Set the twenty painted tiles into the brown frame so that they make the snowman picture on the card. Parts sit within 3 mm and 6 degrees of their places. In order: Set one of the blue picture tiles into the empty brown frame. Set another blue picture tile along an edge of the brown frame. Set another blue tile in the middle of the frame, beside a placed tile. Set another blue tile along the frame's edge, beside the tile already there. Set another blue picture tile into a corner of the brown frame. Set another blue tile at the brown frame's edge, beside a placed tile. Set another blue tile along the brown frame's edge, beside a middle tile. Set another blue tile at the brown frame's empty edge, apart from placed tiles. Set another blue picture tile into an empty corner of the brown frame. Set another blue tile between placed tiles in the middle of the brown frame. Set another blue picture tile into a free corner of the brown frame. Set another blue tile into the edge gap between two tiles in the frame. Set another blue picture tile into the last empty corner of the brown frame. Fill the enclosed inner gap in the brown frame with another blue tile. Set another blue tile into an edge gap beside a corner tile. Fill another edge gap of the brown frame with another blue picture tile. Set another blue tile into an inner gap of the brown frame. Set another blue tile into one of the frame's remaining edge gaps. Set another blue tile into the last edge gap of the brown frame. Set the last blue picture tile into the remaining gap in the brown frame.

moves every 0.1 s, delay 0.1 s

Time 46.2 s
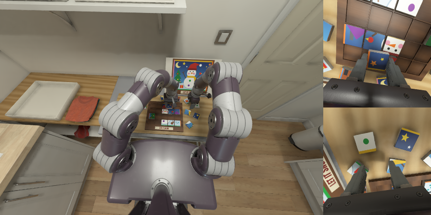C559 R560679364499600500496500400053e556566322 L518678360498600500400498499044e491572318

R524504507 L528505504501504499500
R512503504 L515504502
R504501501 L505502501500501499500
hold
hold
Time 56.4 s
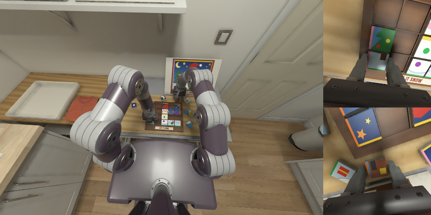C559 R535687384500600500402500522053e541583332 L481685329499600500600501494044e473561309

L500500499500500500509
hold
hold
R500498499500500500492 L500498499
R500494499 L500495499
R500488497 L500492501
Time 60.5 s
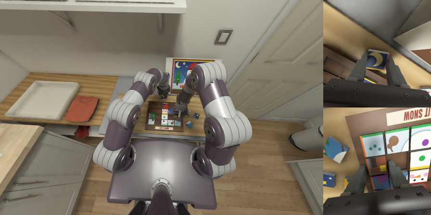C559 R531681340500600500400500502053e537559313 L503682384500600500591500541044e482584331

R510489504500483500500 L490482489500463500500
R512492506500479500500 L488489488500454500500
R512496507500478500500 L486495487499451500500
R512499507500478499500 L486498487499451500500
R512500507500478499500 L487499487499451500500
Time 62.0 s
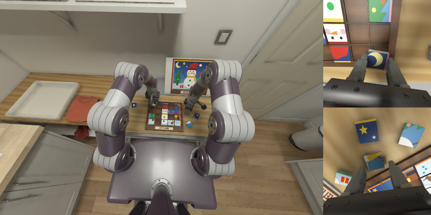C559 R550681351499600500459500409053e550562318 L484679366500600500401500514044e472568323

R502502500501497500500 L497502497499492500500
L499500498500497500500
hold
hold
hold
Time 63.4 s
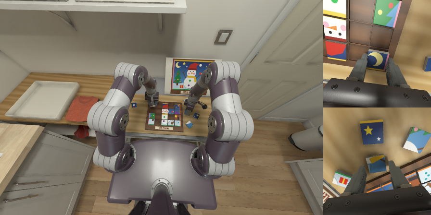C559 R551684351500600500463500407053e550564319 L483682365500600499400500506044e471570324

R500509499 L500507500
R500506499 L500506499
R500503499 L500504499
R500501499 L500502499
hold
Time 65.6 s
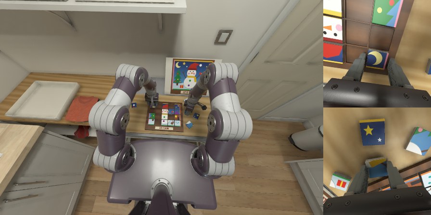C559 R551684351500600501460501408044e550564319 L482683365500600500400500506053e471570324

R489479496500526500500 L476487486500503500500
R484483493500538500500 L463489480500504500500
R480489493500547501500 L456492477500504500500
R479495492500550501500 L453497475500504500500
R479498492500551501500 L453499475500505501500
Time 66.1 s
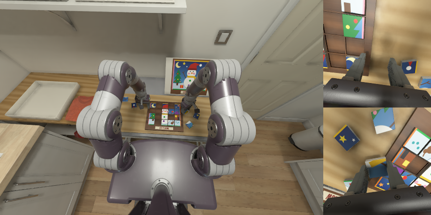C559 R543677349500600501413501450044e546558315 L465678356501600500401501512053e462563319

R480499492500551501500 L453500475499505501500
R480499493500550501500 L453500475499504501500
R480499493500550501500 L453499475500504501500
R480499492500551501500 L453500474500505501500
R480499492500551500500 L453500474500505502500
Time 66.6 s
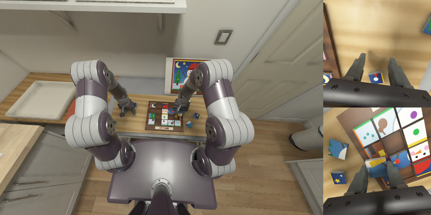C559 R531676344500600500414500552044e538557312 L437678341501600500402501522053e444558312

R480500493500551500500 L453500475500505502500
R480502493501551501500 L453502474499504501500
R481504493501547501500 L456504476499504501500
R483505493500542501500 L460505478499504502500
R488505494500532501500 L470505483500503502500
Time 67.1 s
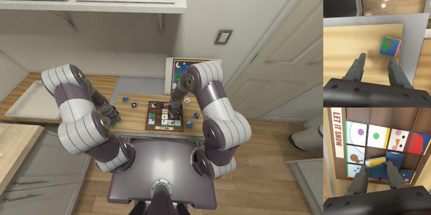C559 R521678341500600500481500598044e533558311 L415680330501600500404501529053e431558306

R494504497500520500500 L483504490500502501500
R498502498500509500500 L493502495
R500501499 L497500498
hold
hold
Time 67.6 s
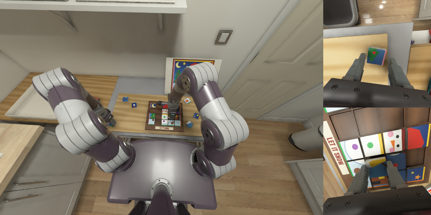C559 R518680340500600500507500600044e530560311 L408682326500600500405500532053e425560304

L501499499
hold
hold
R502499499 L502499500
hold
L502499499
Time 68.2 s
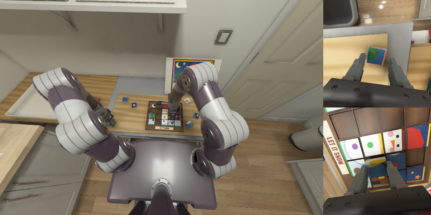C559 R519680340500600500506500600044e530560311 L409682326500600500405500532053e425560304

R501499499
hold
L500500499
R501502498501501501500 L501504499
R501505498 L502509499500499500500
R501506498500500501500 L501511499
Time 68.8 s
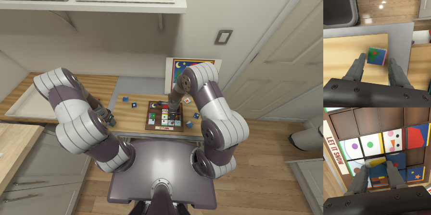C559 R519680340500600501507499600044e530560312 L409683326500600500405500532053e425561305

R501505499 L501510499
R501504499 L501507499
R501503499 L501503499
L501501499
hold
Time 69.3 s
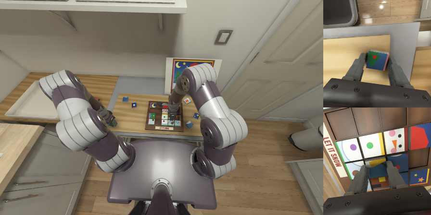C559 R519683340499600501507499600044e530562313 L409688326500600500405500531053e424564307

hold
hold
R500500499
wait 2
R500499499500500500510 L501499499500500500485
R500499499500500500509
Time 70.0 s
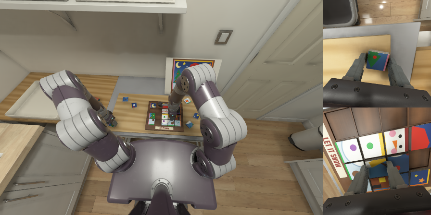C559 R519684340499600501507499600044e530562313 L409688326500600500405500531053e423565307

hold
hold
L500498499
R501497499 L501494499500500500492
R502493500 L503488500
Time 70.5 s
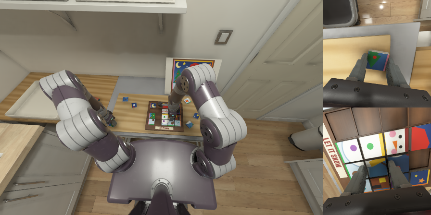C559 R518683340499600501507500600053e530562313 L409687326500600500405500531044e424564307

R506490504500498500500 L511482503500499500500
R511489510500495500500 L521479507500498500500
R518490517500492500500 L536481512500497500500
R524492524500489500500 L547486516500496500500
R526496527500488499500 L553492518500495499500
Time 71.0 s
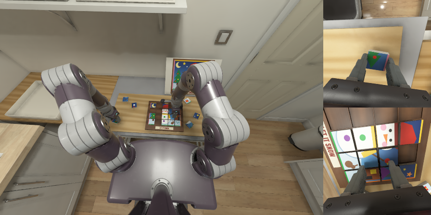C559 R526678348499600500495500600053e536560314 L423678332498600499404499526044e436556307

R526499527500488499500 L555497519501495499500
R526499526501487499500 L555499519501495499500
R526499526501487500500 L555499519501495498500
R526500527500488500500 L555499519500495498500
R526500528500488499500 L555500518500494498500
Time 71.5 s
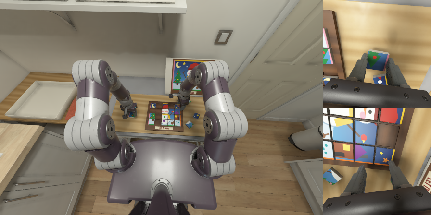C559 R538678361499600500474500596053e542563320 L449677341499600500402499518044e450556311

R526501527501487499500 L555501519501494499500
R526502526501487499500 L554503519500495499500
R523504523501489499500 L549504517500496498500
R519506520501491499500 L541505514501496498500
R512505513500494500500 L527504509501497499500
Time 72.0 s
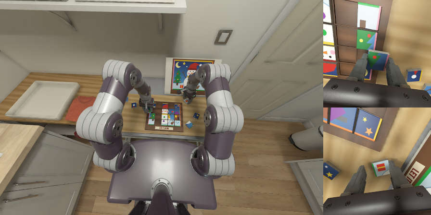C559 R551680375500600500452500588053e550571326 L477679351499600499400499508044e467561316

R506503506500497500500 L514503504
L506502501
hold
R499499499
hold
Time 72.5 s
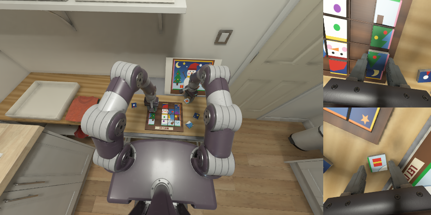C559 R554681378500600500449500586053e552575329 L483681353499600500400499506044e472564318

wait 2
R499499499 L498499499
hold
R499499499
R499499499
hold
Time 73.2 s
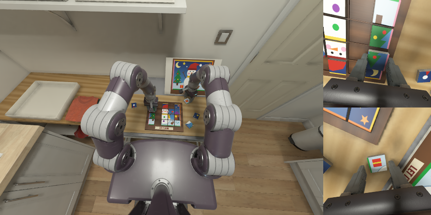C559 R554681378500600500449500586053e552575329 L482681353499600500400499506044e471564318

hold
R500504499 L499503499
R500510500500499500500 L499507499
R500511500 L500508499
R500510499 L500507499
R500507499 L500506499
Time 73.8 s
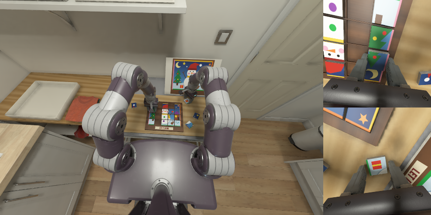C559 R554685379500600500448500585053e552577330 L482683353499600500400499506044e472565319

R499504499 L500504499
L500502499
hold
hold
R500499499501500500485 L499500499499500499510
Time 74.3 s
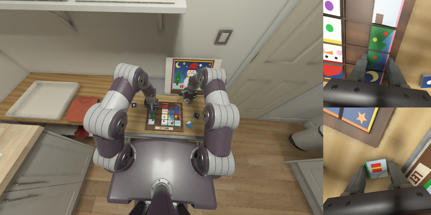C559 R554687379500600500448500585053e552579331 L482685353499600500400499506044e472567320

L499500499499500499509
L500500499500500500500
L500499499
R500496499 L500497499
R500491499500500500492 L500494499
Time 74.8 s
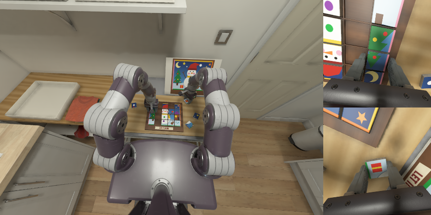C559 R554687378500600501448499585044e552579330 L482685353500600499400500506053e472567320

R495485495500501500500 L495490501
R487480489500503500500 L488486505500499500500
R477479481500507500500 L477486510500498500500
R465483472499510500500 L466488515500498500500
R458488466499512500500 L460492519501497500500
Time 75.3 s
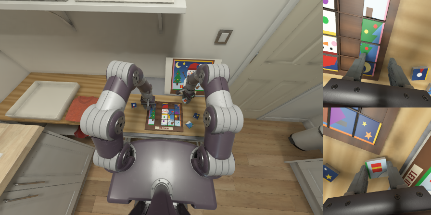C559 R546679373500600501455499589044e549571326 L475680356500600499400500505053e468564319

R455495463499512500500 L457497519501497501500
R455499463500512501500 L457499520500497501500
R456499464500513501500 L457499520500497501500
R456499464499513501500 L458499520
R455500463499513501500 L457499520501498501500
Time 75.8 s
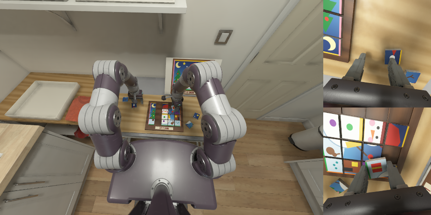C559 R523677354501600501477499597044e535562316 L452678368500600499400500499053e455566324

R456500463500513501500 L457500520501497501500
R456502463500513501500 L458502519500497501500
R459504466499512501500 L461504518500497501500
R464505470499511501500 L465505516501497501500
R473505477500508501500 L473505513
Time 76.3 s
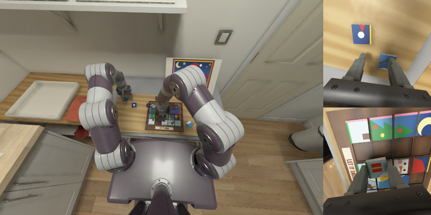C559 R499678335501600501500499600044e520560307 L430680378500600499400500494053e442573329

R484505485500505501500 L485504507
R493503492 L495502503
L499500501
hold
hold
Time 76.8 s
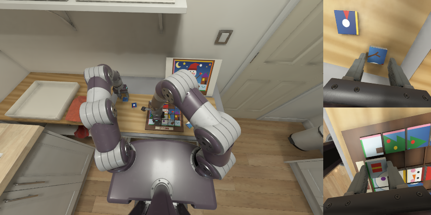C559 R493680329500600500507500600044e514561303 L423682382499600500400499493053e437578331

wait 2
L502499498
R502500500
hold
R501499499
hold
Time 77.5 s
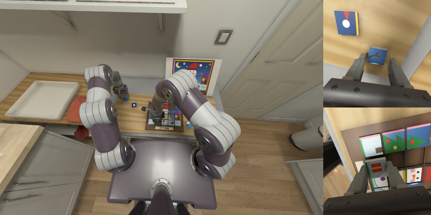C559 R493680329500600500507500600044e514561304 L424682381499600500400499493053e438578331

hold
R501503498 L501504499
R500507497499500500500 L501510499500501499500
R500508498 L501512499
R500507499 L500510500
R501505498 L501506499
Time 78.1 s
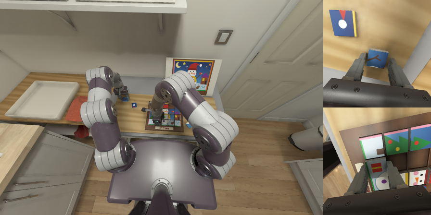C559 R493683329500600499506501600044e513563304 L424686381500600499400500494053e437581332

R501503498 L501503499
R501502499
hold
hold
hold
R501499499500500501510 L501499499500500501485
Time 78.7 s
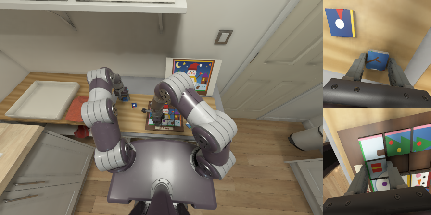C559 R493685329500600499507501600044e512565305 L424688381500600500400500494053e437582333

R501499499500500501509
L501499499500500500500
hold
L501498499
R501496499 L501493499500500500492
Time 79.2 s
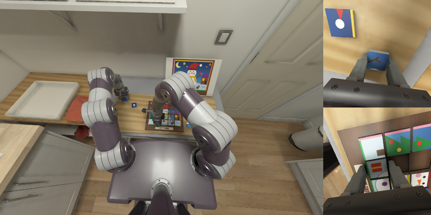C559 R493685329499600499507501600053e513564305 L424688381500600500400500494044e437582333

R503492499 L503487498500502500500
R513488501501502500500 L512481494500508500500
R526486503500505500500 L524478490500516500500
R543487507500507500500 L541480483500527500500
R557490510500509499500 L555485477500536500500
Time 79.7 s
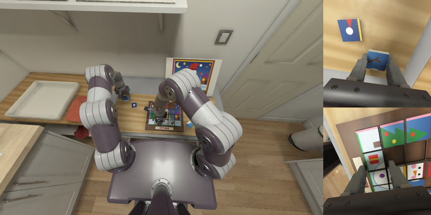C559 R501680330499600500511500599053e521559305 L431680379500600500401500512044e444572329

R563495511500510499500 L561491475500540500500
R564498511500511499500 L562497475499541500500
R565499511500511499500 L562500475499542500500
R565500511500511499500 L562500474499542499500
R565502510500511499500 L562501473499542499500
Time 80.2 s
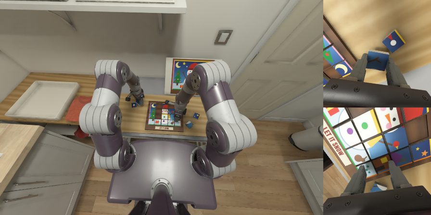C559 R531678337499600500529501596053e538556309 L460677367499600500431499573044e458565323

R564503510500510498500 L561502474499540499500
R558505510501509498500 L556504477500537499500
R549506509501508498500 L546506480500532499500
R532505506500505499500 L530505486499521499500
R517503502500503499500 L516504493499511499500
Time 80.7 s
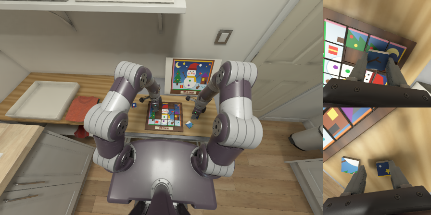C559 R565681343499600500547501588053e560560314 L492679354499600500500500600044e477564317

R506501501 L506502497
Re500501502 Le500503497
hold
hold
R500504500 L499502499501500500500
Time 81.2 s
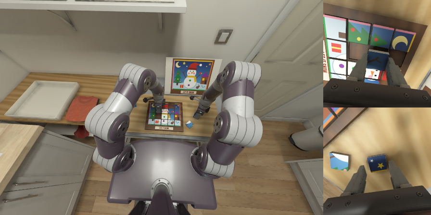C559 R568681343500600500548500588053e562560314 L495680352500600499506501600044e479565317

R500509500 L498506499
R500511499 L498508499
R500510499 L499508499
R500506499 L499506499
R500503499 L499504499
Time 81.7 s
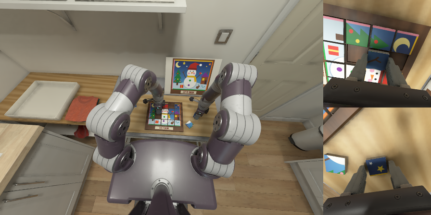C559 R568686343500600500548500588053e562564317 L494684352499600500506500600044e479568318

L499502499
hold
hold
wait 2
R498499499 L499499499
L498499499
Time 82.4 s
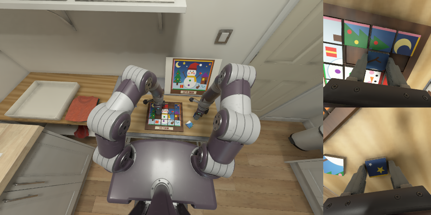C559 R568686344500600500548500588053e562564317 L494685352500600500506500600044e479568318

hold
hold
L499499499500500500500
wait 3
R499499499500500500485 L499499499500500500510
L499499499500500500509
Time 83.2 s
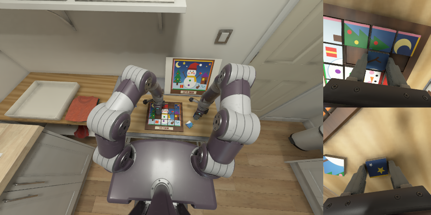C559 R568686343500600500548500588052e562564317 L494685352500600500506500600045e479568318

hold
hold
R500497500 L500498499
R499492500500500500492 L499495500
R495486500500496500500 L496491500500497500500
R485481503500488499500 L488487502500489500500
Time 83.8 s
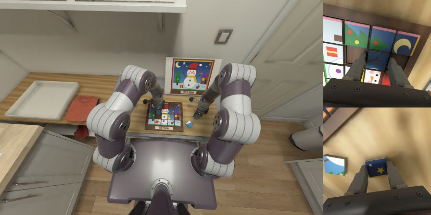C559 R568685344500600500548500588044e562563316 L494684352500600500506500600053e479567318

R471479508500477499500 L479486505501479500500
R454482513500465500500 L467489508500468500500
R442487517500456501500 L459492511500460500500
R438494519499451501500 L456496512500456500500
R438499519499451501500 L456498511500455500500
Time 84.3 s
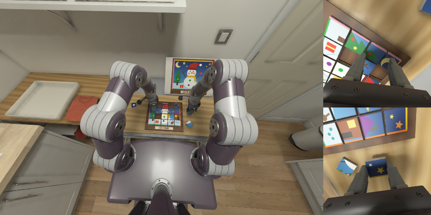C559 R546676350501600500489500599044e545558315 L478678357500600500452500588053e467563319

R437499519500451501500 L456499511500455500500
R437500518500450501500 L455500512500455500500
R437502518500450501500 L455501512500455501500
R439503518500452502500 L458503511500456501500
R446505516500458502500 L463505510500461501500
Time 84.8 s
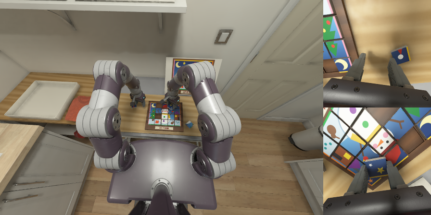C559 R512676360501600500413501549044e526566319 L454678363500600500402500521053e453565322

R457506513500466501500 L470506508500469501500
R474505508500479501500 L482505504501481501500
R488503503501489501500 L492502501501491501500
hold
L501499499
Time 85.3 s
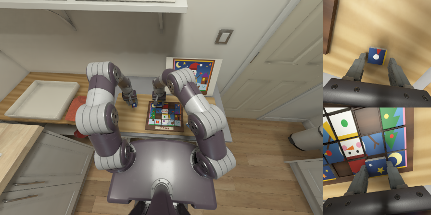C559 R495679365500600500400500507044e519573320 L443681366500600500402500480053e448568324

L501500500500500500500
hold
hold
hold
L501498498
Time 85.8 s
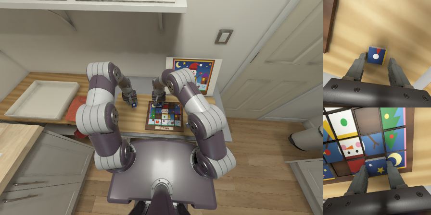C559 R495679365500600500400500507044e518573320 L443681366500600500402500480053e448568324

R502499499 L502498498
hold
L502499499
hold
R501499499
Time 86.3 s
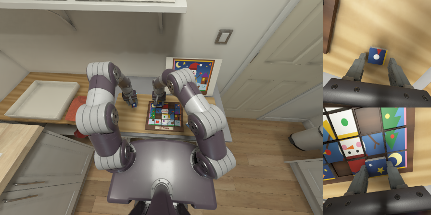C559 R495679365500600500400500507044e519573320 L444681366500600500402500480053e449568324

hold
R500501499499500500500 L500503500
R499504498499500501500 L500508500
R500506498499500501500 L500510499
R501506499 L500510499
R501504499 L501507500
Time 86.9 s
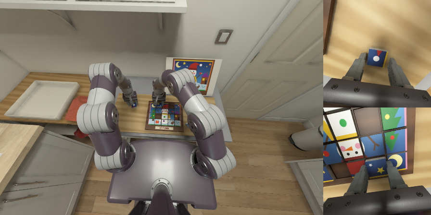C559 R495681365499600499400499507044e518574321 L443684366500600500402500480053e448570325

R500503499 L501504499
R500502499
R501500499
hold
hold
R501499499500500500510 L501499500500500500485
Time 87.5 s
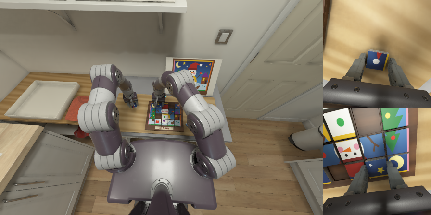C559 R495683365499600499400499507044e518576322 L443687366500600500402500480053e448572326

R501499499500500500509
hold
hold
hold
R501497499 L501495499501500500492
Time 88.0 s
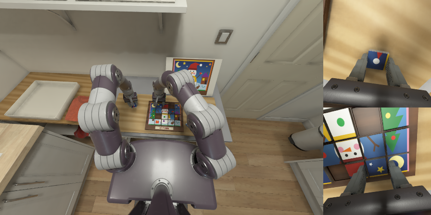C559 R495683365499600499400499507053e518576322 L443687367500600500402500480044e448572327

R501494498 L502489498
R508491493500497500500 L511483498500507500500
R517489487500493500500 L523478498500515500500
R531490479500489500500 L540479497499527500500
R542492471500485500500 L556484497499538500500
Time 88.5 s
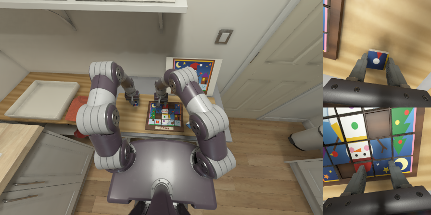C559 R501679361499600499400499499053e521571320 L450679366500600501400500496044e452567324

R548495466500482500500 L565491496500543500500
R549497464500481500500 L567496495500544500500
R549499464500481500500 L566499495500545500500
R549500464500481500500 L566500496500546499500
R548501464500482499500 L566501497500545499500
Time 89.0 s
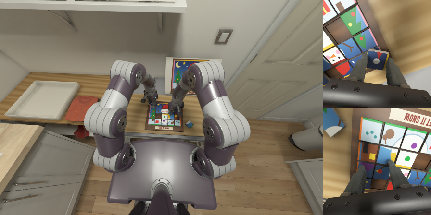C559 R526677344498600500406499466053e534559313 L485676365499600500429499571044e470565321

R549502464500482499500 L566502495500545499500
R545504467500483499500 L561504496500542499500
R538506472500485499500 L553506497500536499500
R526505480499489499500 L536506497500525499500
R514504489499494499500 L520504498500514499500
